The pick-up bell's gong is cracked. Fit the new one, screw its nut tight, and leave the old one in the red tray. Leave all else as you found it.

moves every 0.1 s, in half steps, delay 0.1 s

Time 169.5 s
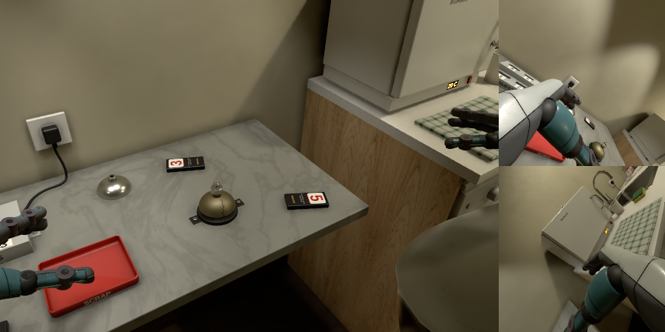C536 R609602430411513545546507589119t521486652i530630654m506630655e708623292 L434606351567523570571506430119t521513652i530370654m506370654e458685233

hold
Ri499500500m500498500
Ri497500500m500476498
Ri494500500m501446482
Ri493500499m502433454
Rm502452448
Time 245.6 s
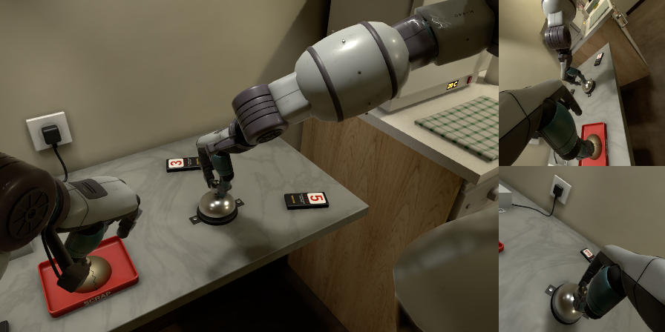C536 R486639428499600499450501587009t522536653i524576655m509555578e609539414 L448610355475595521449506414039t522482653i522401655m508446593e411617233

R500502496502606496500e379486495
R500500496502608496500e386512502
R501502497501606497500e397534508
R501500497500604496500e402530502
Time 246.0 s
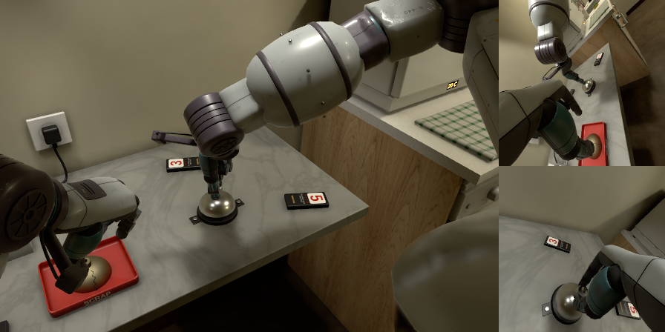C536 R487639428498600500525501597009t521537653i524577655m509555578e587536413 L448611354475595521449506414039t522482653i522401655m508446593e411617233

R500500496500604496500
R498500497500604496500
R498496497500572496500
R499494498498532497500
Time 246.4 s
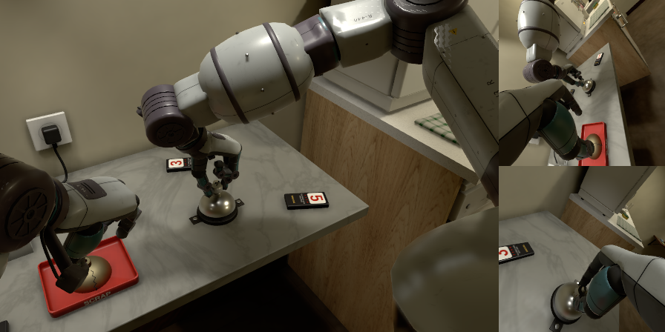C536 R487639427499600500583500555009t522537653i524577655m509555578e570541413 L448611354475595521449506414039t522482653i522401655m508446593e411617233

R499492498499506498500e497506502
Re502506503
hold
hold
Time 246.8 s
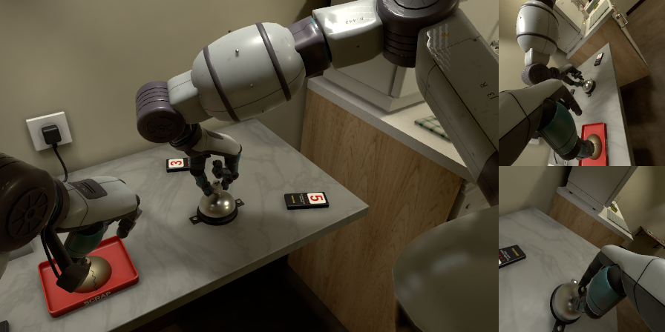C536 R487639427500600500587500550009t522537653i524577655m509555578e567542413 L448611355475595521449506414039t522482653i522401655m508446593e411617233

R500496500500498500500t501508498i501491497
R500498500500494500500t500501500i500498500
R499498498500482500500t500499500i500501500
R502500499500468500500
R503500501500438500500t500499500
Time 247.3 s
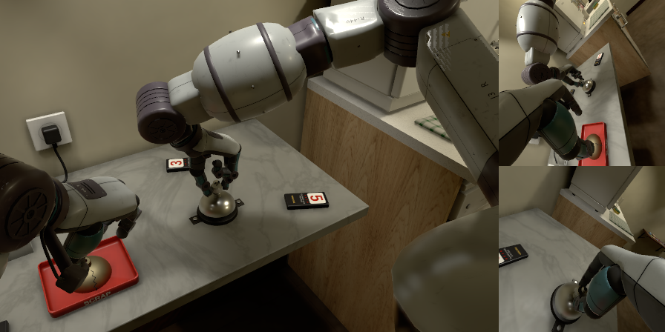C536 R486639427500600500584500555011t522536653i523579656m509555578e568542413 L448611354475595521449506414039t522482653i522401655m508446593e411617233

R501500502500412500500t500498500i500500499
R500498500501398502500t500496500i500504500
R500500500501394502500t500494500i499507500m500499506e604506516
R501500502501392502500t500497500i499506500m500498509
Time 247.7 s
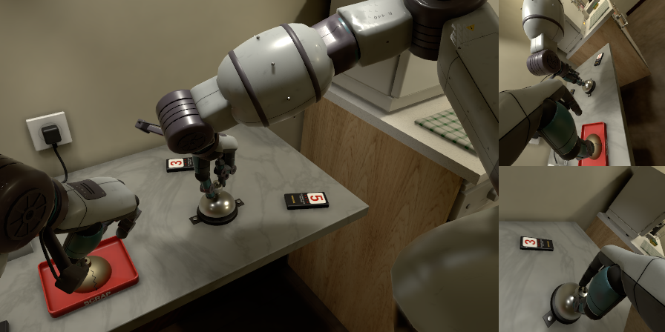C536 R486639427501600500542500591014t522534653i523580655m509555578e579539414 L448611354476595521449506414039t522482653i522401655m508446593e411617233

R501500502501392502500i500502500m500498509
R500502500499392503500t500502500i500499500m500500508
R500502500498396501500m500502505
R501500502499404503500m500500503
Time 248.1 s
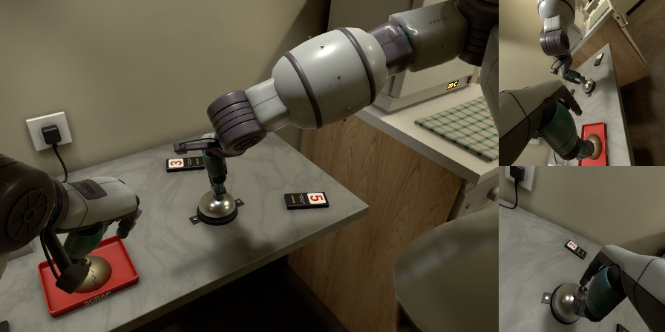C536 R486639427501600500467500594018t522531653i523585655m509553589e602544417 L448611354476595521449506414039t522482653i522401655m508446593e411617233

R501500502499414503500m500500502
R499500503499422503500
R498498501498432501500
R500500500498440501500
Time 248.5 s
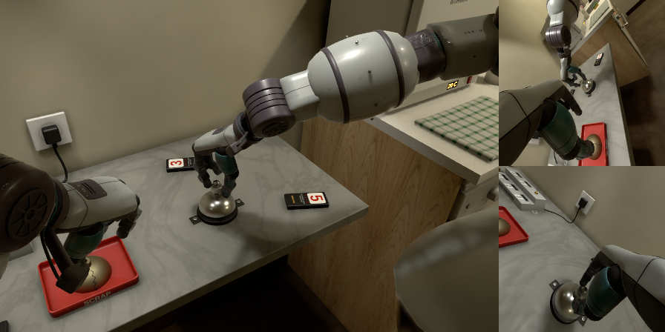C536 R486639427501600501417500556017t522532653i523584655m509554592e618550417 L448610354475595521449506414039t522482653i522401655m508446593e411617233

R500500500497442502500
R499500503497444502500e507516503
R498500501498444501500
R497500499498444501500
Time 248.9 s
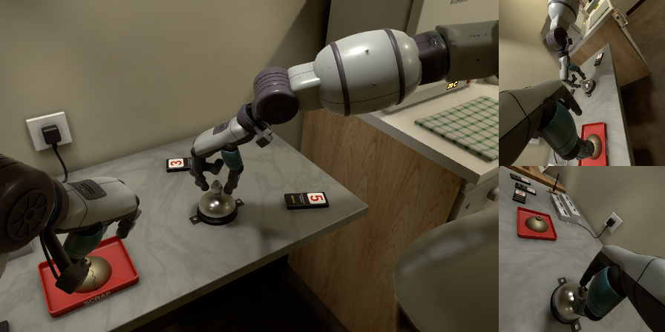C536 R486639427500600501401500517017t522532653i523584655m509554592e621553417 L448611354475595521449506414039t522482653i522401655m508446593e411617233

R500502500498444501500
R500502500497438499500
R500502500499432498500
R497500499499426498500
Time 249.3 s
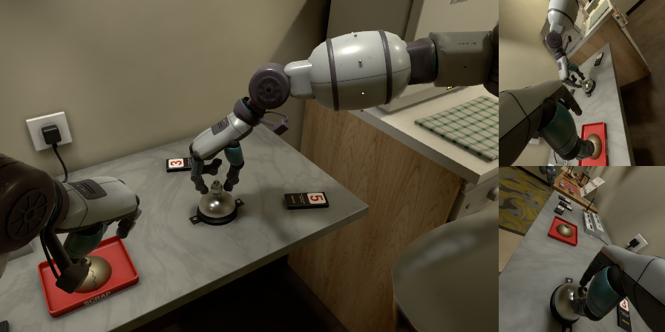C536 R486639427500600501403500475017t522532653i523584655m509554593e619560420 L448610354475595521449506414039t522482653i522401655m508446593e411617233

R498500501499416498500
R499500498499406498500
R499502498499398498500
R499502498499394498500
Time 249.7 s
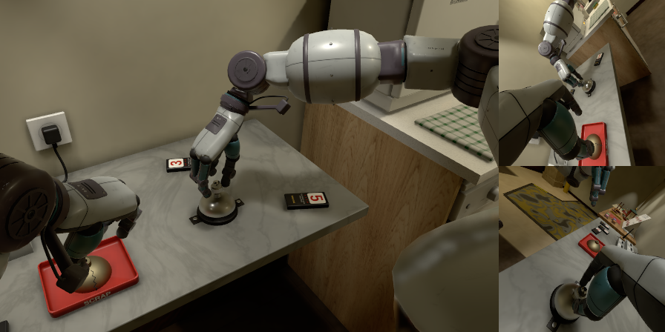C536 R486639427499600501433500425017t522532653i523584655m509554593e607566423 L448610354475595521449506414039t522482653i522401655m508446593e411617233

R499502498501394497500
R499500498501394497500
R499500498502394496500
R500500500502394496500
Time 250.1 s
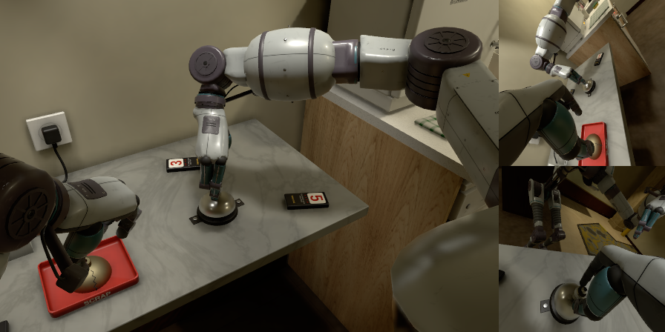C536 R486639427498600499503499400017t522532653i523584655m509554593e585567423 L448611354475595521449506414039t522482653i522401655m508446593e411617233

R502500499504392495500
R503500501504392495500
R500500500504394495500
R501500502505396497500e470488490
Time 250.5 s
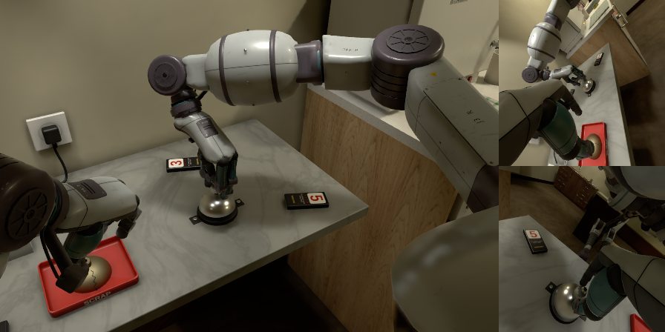C536 R486639427498600498572500430017t522532653i523584655m509554593e569565421 L448611354475595521449506414039t522482653i522401655m508446593e411617233

R500498500505428497500
R501498502503468498500
hold
hold
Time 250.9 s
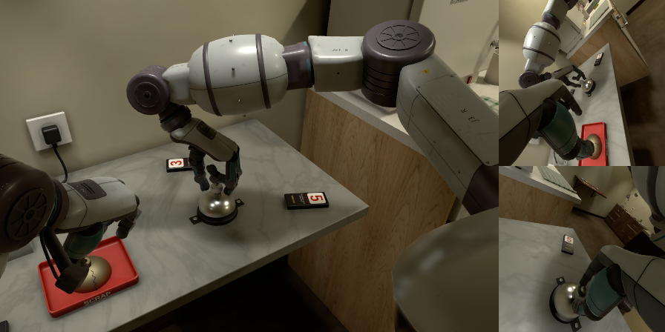C536 R486639427500600499597500475017t522532653i523584655m509554593e565563419 L448610354475595521449506414039t522482653i522401655m508446593e411617233

R500500500502502499500i500497500
Rt500504500i501494500
R500500500502504499500i501493500
R501500502t500504500i501493500
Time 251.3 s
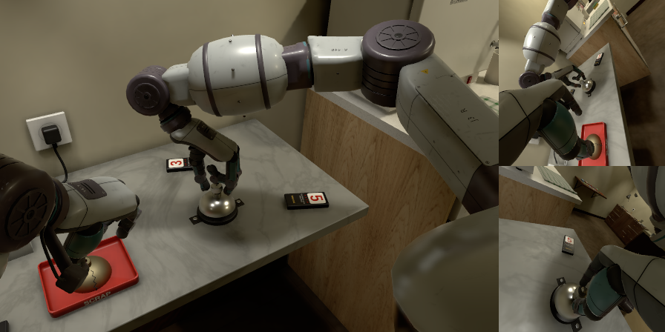C536 R486639427500600499597500474015t522533653i523582655m509554593e565563419 L448611354475595521449506414039t522482653i522401655m508446593e411617233

R501500502500504500500t499504500i500498500
R500500500500508500500t500504499i501494498m500500499
R500500500500526500500t501510497i502489496m500500497
R500502500500548500500t502515496i503484495m500499496
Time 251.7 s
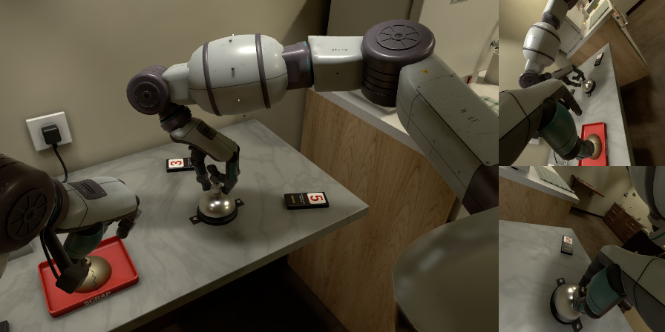C536 R486639427500600500596500470010t521535653i524578655m509554592e565563419 L448611354475595521449506414039t522482653i522401655m508446593e411617233

R498500501500576500500i502485495m500500496
R498500501498598501500m500500496
R498500501498610501500m500500496
R498500501498614501500m500500496
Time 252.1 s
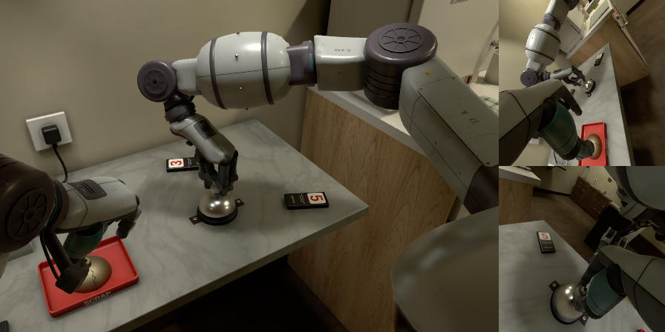C536 R486639427501600501570500428008t521537653i524577655m509554587e568565421 L448611354475595521449506414039t522482653i522401655m508446593e411617233

R498500501499614503500
R501498502499614503500t503514496m500500496
R501498502498614504500
R499500503498612504500m500500497e626506502
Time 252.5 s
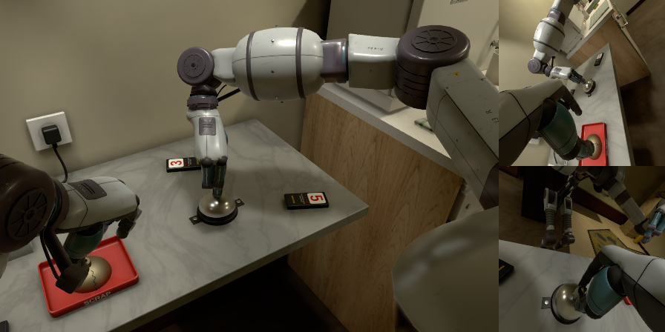C536 R486639427502600501496501400008t521537653i524576654m509554583e585566423 L448611354475595521449506414039t522482653i522401655m508446593e411617233

R501498502498608504500t504514496m500501498
R501498502500604504500
R501500502500596504500m500502498
R501498502500584504500
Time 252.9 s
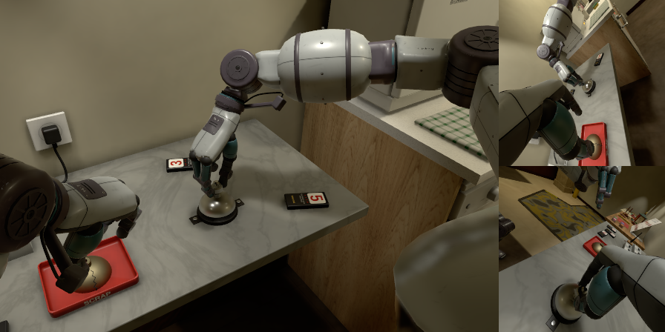C536 R486639427502600500427501431009t521537653i524577654m509555580e607565423 L448611354475595521449506414039t522482653i522401655m508446593e411617233

R501498502500576504500
R502500499500570504500
R502498499501562502500
R502498499501556502500
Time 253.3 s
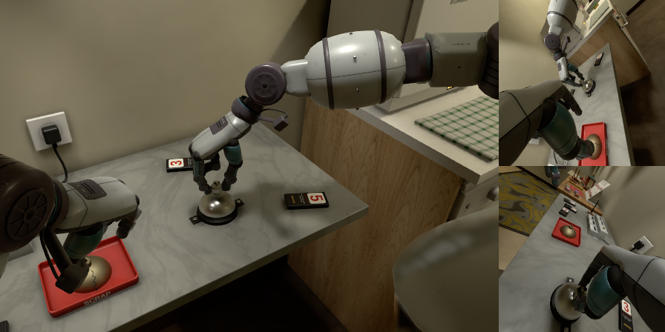C536 R486639428500600499402500481009t522537653i524577654m509556578e619559419 L448611354476595521449506414039t522482653i522401655m508446593e411617233

R500500500501554502500
R502500499501554502500
R502500499502554499500
R502500499502554499500e491486496
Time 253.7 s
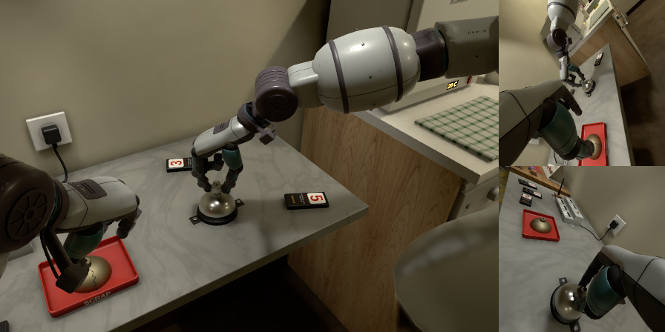C536 R486639428499600499402500521009t522537653i524577654m509556578e620550416 L448611354475595521449506414039t522482653i522401655m508446593e411617233

R502500499502556499500e497516507
R503500501503564501500e493540516
R502500499503576501500e478546521
R502500499502586499500e452536521
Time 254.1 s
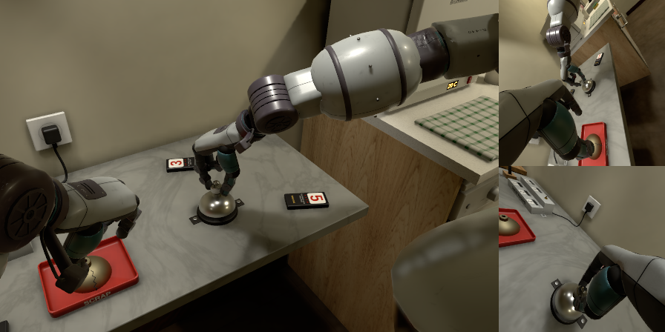C536 R486639428500600499419500558009t522537653i524577654m509556578e619551417 L448611354475595521449506414039t522482653i522401655m508446593e411617233

R502500499502594499500
R501500497502602499500
R501500497501608497500e379464498
R499500498501612497500
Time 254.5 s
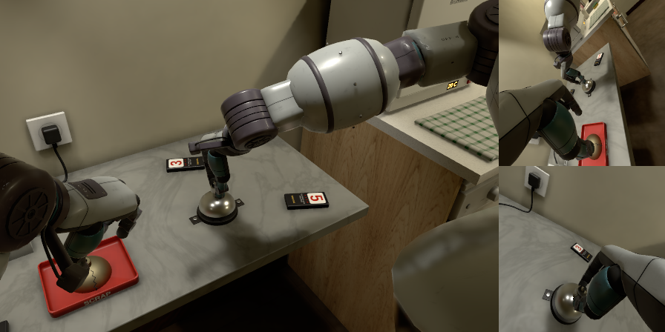C536 R487639428498600499472500596009t522537653i524577654m509556578e605552420 L448611354475595521449506414039t522482653i522401655m508446593e411617233

R499500498501614497500
R501498497500614496500
R501500497500612496500
R499500498500608496500
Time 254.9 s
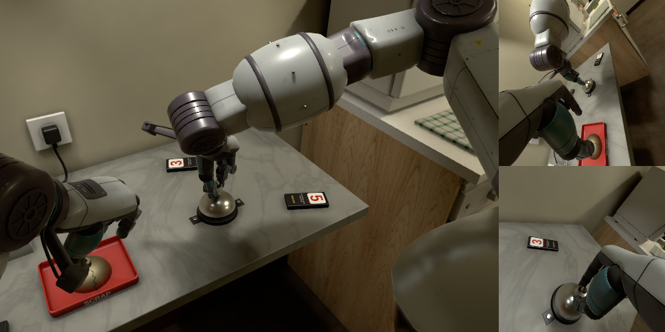C536 R487639428498600500550501586010t522536653i524576654m509556578e581548418 L448611354475595521449506414039t522482653i522401655m508446593e411617233

R499498498500572496500
R499498498500530496500
hold
hold
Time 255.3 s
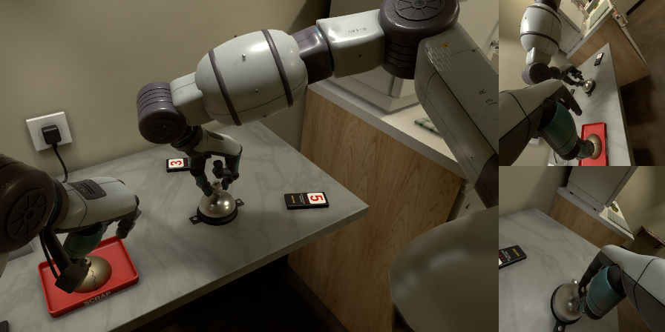C536 R487639427500600501587500550009t521536653i524576654m509556578e569549416 L448611354475595521449506414039t522482653i522401655m508446593e411617233

R500500500500498500500t503512497i502489497
R500500500500494500500t501504499i501496499
R500498500500482500500t499500500i499500500
R500500500500468500500t500499500i499500500
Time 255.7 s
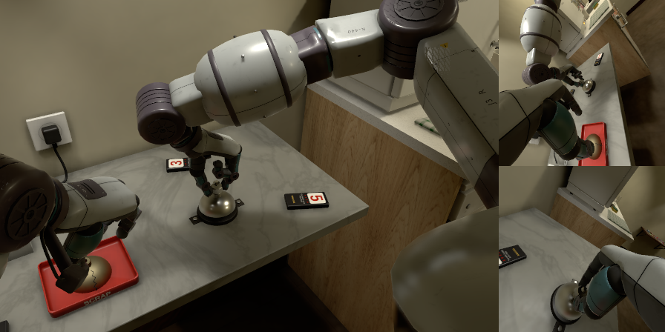C536 R487639427500600501586500551010t522536653i524577655m509556578e569549416 L448611354475595521449506414039t522482653i522401655m508446593e411617233

R501500502500440500500i500500499
R501500502500412500500t500499500i500500499
R503498501500396500500t500498500i500502500e590500513
R502498499500392500500t500497500i500503500
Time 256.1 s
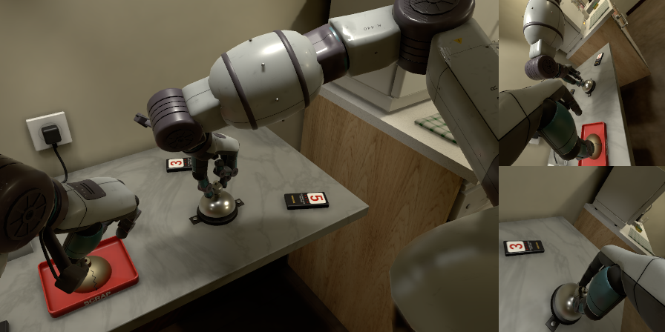C536 R486639428500600500558500581013t522534653i523578654m509556578e577546417 L448611354476595521449506414039t522482653i522401655m508446593e411617233

R501500502499394503500
R499500503499394503500t500499500i500502500m500499502
R500500500499394503500i500503500m500499507
R500500500499394503500i499502500
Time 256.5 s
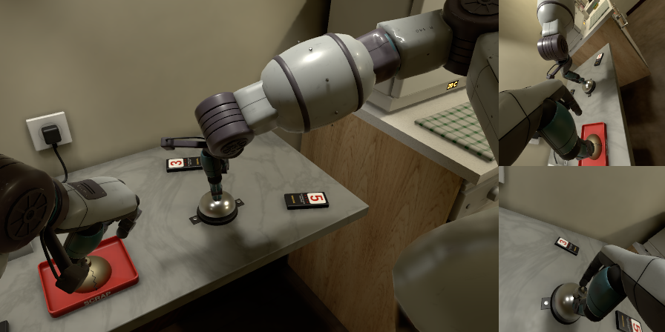C536 R486639428501600500486500599017t522532653i523581654m509556579e598549419 L448611354476595521449506414039t522482653i522401655m508446593e411617233

R500500500499400503500i499502500m500500507e598528496
R499500503499408503500m499500507e568486484
R499498503498420504500m500500503e541472482
R498496501498434504500m500500503
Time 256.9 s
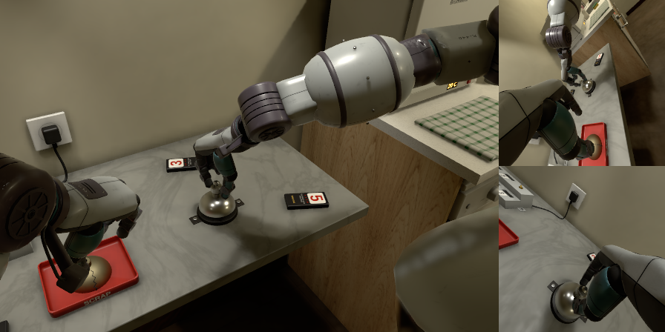C536 R486640428501600501424501565017t522532653i523584654m509555588e616551418 L448610355475595521449506414039t522482653i522401655m508446593e411617233

R500500500498442501500m500500503e518498496
R501502502498444501500
R499498503498444501500
R498498501497444502500m500500501
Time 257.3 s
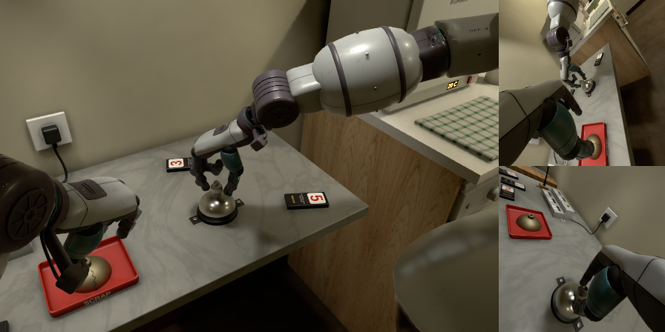C536 R486639427501600501403500525017t522532653i523584654m509554592e620550416 L448611354475595521449506414039t522482653i522401655m508446593e411617233

R498500501498444501500
R498500501498444501500
R498500501497438499500
R500500500497432499500
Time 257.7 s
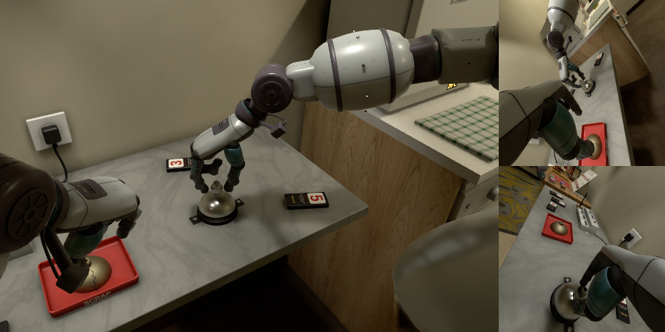C536 R486639428500600501401500485017t522532653i523584654m509554593e620558419 L448610354475595521449506414039t522482653i522401655m508446593e411617233

R499502498499426498500
R499502498499416498500
R497500499499404498500
R497500499499398498500
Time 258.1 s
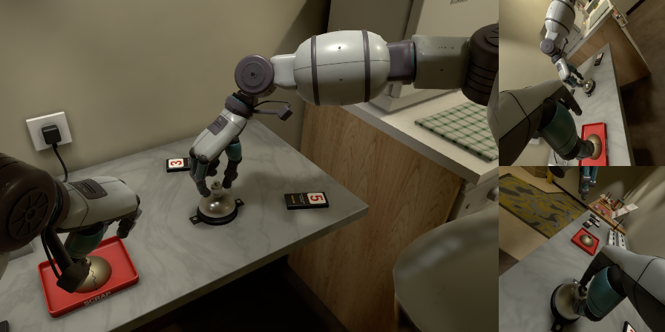C536 R486639427500600501422500437017t522532653i523584654m509554593e611564422 L448610354475595521449506414039t522482653i522401655m508446593e411617233

R498500497499396498500
R499502498501394497500
R499500498501392494500
R499500498501392494500
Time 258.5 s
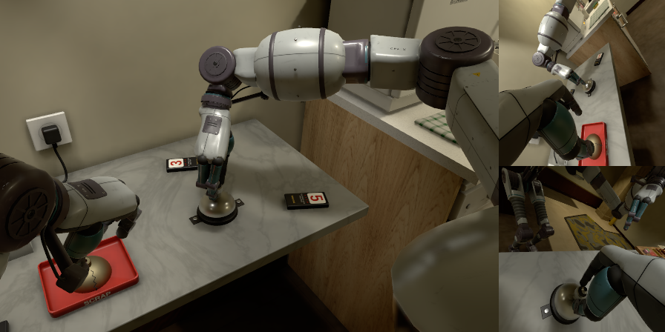C536 R486639427498600500485499401017t522532653i523584654m509554593e590567424 L448611354475595521449506414039t522482653i522401655m508446593e411617233

R501500497502394496500
R502500499502394496500
R503500501504394495500
R501500502505394497500
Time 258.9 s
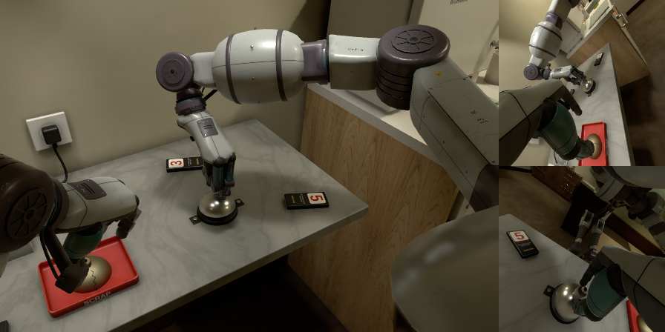C536 R486639427498600499558500419017t522532653i523584654m509554593e572565421 L448611354475595521449506414039t522482653i522401655m508446593e411617233

R501498502505398497500e470486490
R500498500502432496500
R501498502502472496500
hold
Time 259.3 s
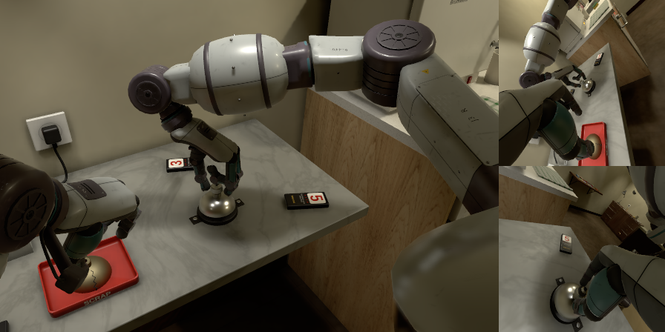C536 R486639427500600499596500472017t522532653i523584654m509554593e565563419 L448611354475595521449506414039t522482653i522401655m508446593e411617233

hold
hold
R499500498503502501500t499504500i500497500
hold
